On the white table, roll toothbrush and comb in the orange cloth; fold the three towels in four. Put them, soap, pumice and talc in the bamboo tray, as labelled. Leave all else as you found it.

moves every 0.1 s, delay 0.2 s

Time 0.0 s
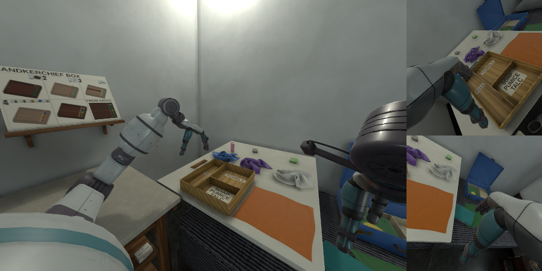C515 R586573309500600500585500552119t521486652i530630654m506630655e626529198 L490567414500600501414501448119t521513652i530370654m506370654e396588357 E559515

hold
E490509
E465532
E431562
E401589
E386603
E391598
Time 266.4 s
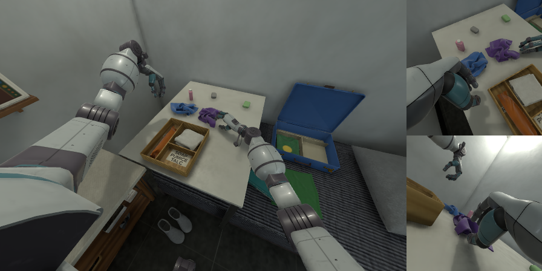C549 R526664418451565559459424550036t521530653i530586654m506586655e581634265 L430619437508585449451458423022t521463653i530421655m506420654e405588338 E522549

R489504508
R490502507
R492501506
R492501505
R492501504
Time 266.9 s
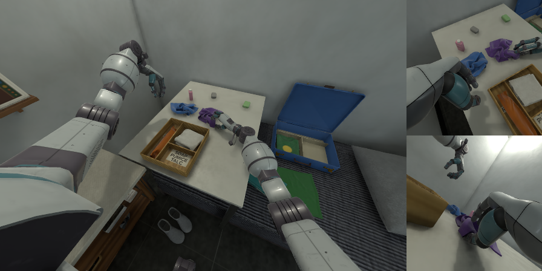C549 R520666422451564559459424549036t521530653i530586654m506586655e573632270 L430619437508585449451458423022t521463653i530421655m506420654e405588338 E522549

R495500502
hold
hold
hold
hold
R500500499t500501500i500499500m500498499
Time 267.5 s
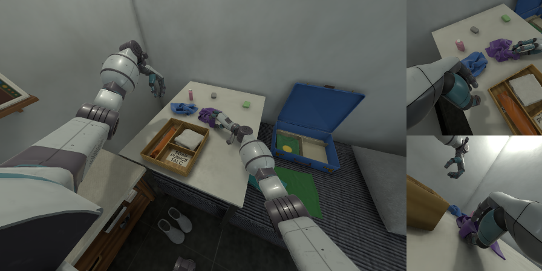C549 R517666423452565559459424549035t521530653i530586654m506586655e571632272 L430619437508585449451458423022t521463653i530421655m506420654e405588338 E522549

R500500498t500505500i500496500m500494500
R500500497m500495500
R500500497i500496500m500495500
R500500497t500503500i500496500m500495500
R500500497t500503500i500496500m500495500
Rt500503500i500495500m500495500
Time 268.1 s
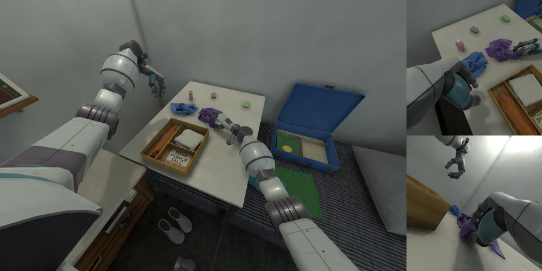C549 R517666422452565559459424550024t521535653i530581654m506579654e572633270 L430619437508585449451458423022t521463653i530421655m506420654e405588338 E522549

R499499498t500503500i500495500m500495500
R499499497t500504500i500495500m500495500
R500500497i500495500m500495500
R500500497t500504500i500495500m500495500
Rt500504500i500495500m500495500
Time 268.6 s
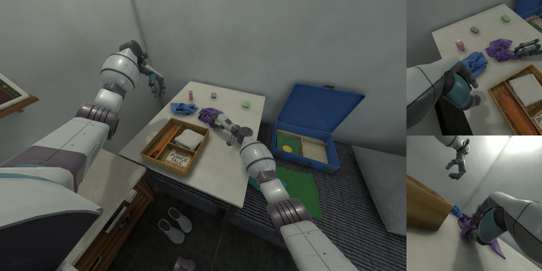C549 R517666421452565559458424549013t522540653i530574655m506572655e573634269 L430619437508585449451458423022t521463653i530421655m506420654e405588338 E522549

R500500499t500504500i500495500m500495500
Rt500504500i500495500m500495500
Rt500504500i500494500m500494500
Rt500505500i500494500
Rt500506500i500493499
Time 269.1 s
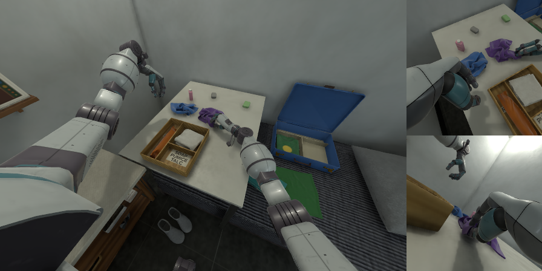C549 R517666420452565559459424549001t522544654i530567655m506564655e574634268 L430619437508585449451458423022t521463653i530421655m506420654e405588338 E522549

Rt500508498m500497498
Rt501520493i499486494m501493496
Rt503531488i498479491m501489494
Rt504535486i498478490m501489494
Rt504535486
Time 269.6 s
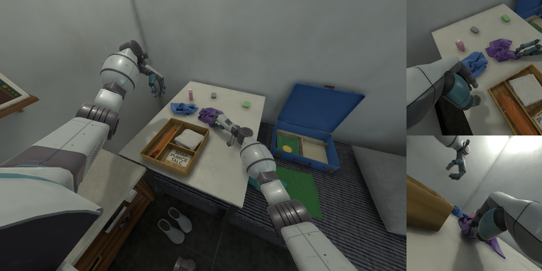C549 R517666420452565559459424549000t521544654i530562655m506562655e574634268 L430619437508585449451458423022t521463653i530421655m506420654e405588338 E522549

hold
hold
R500494501498500500500 L501500499t500504500i500496500m500497500
R501485502496500499500 L503500497501500499500t500508500i500493500m500493500
R502478503496500498500e528484507 L505499495503500498500t500509500i500492500m500492500
